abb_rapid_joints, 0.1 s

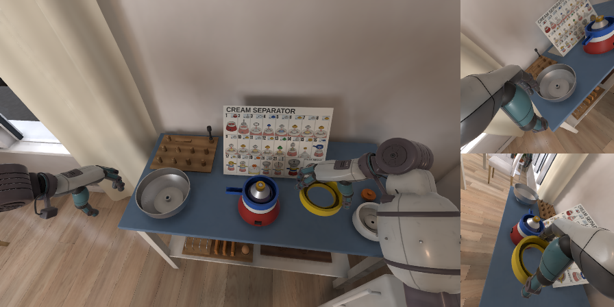R joints 7 41 27 110 77 -95 -51, 474 -500 189, 0 1 -100, 58 81 0, 119, tips 22 -16 151, 30 131 153, 5 127 154. L joints 81 67 -88 134 44 -55 48, 521 169 220, 0 0 -100, -87 50 0, 76, tips 21 -9 153, 34 -106 154, 9 -106 154. Torso joints 538. Base. Camera 147 -222 810, 65 -1 -76, -8 -99 -6
T_ROB_R: MoveAbsJ [7.0,41.3,26.8,109.8,77.0,-94.6,-51.5], vmax, fine, tool0;
T_ROB_R: g_MoveTo 119.0;
T_ROB_R: Set_thumb [21.8,-15.5,150.9];
T_ROB_R: Set_index [30.2,131.3,153.0];
T_ROB_R: Set_middle [5.3,126.6,154.5];
T_ROB_L: MoveAbsJ [81.4,66.8,-87.9,133.7,43.9,-55.4,48.2], vmax, fine, tool0;
T_ROB_L: g_MoveTo 76.2;
T_ROB_L: Set_thumb [21.0,-9.4,153.3];
T_ROB_L: Set_index [34.2,-105.8,154.5];
T_ROB_L: Set_middle [9.3,-106.3,154.4];
Set_torso [538.4];
Set_base [0.0,0.0,0.0];

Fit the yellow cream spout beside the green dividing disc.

T_ROB_R: MoveAbsJ [6.9,38.9,27.7,113.7,72.1,-92.7,-42.5], vmax, fine, tool0;
T_ROB_R: g_MoveTo 109.1;
T_ROB_R: Set_thumb [20.1,7.7,155.0];
T_ROB_R: Set_index [28.6,111.4,158.3];
T_ROB_R: Set_middle [6.9,113.7,155.4];
T_ROB_L: MoveAbsJ [81.3,66.8,-87.9,133.7,43.8,-55.4,48.2], vmax, fine, tool0;
T_ROB_L: g_MoveTo 77.0;
T_ROB_L: Set_thumb [21.1,-9.2,153.3];
T_ROB_L: Set_index [34.2,-106.0,154.5];
T_ROB_L: Set_middle [9.3,-106.4,154.4];
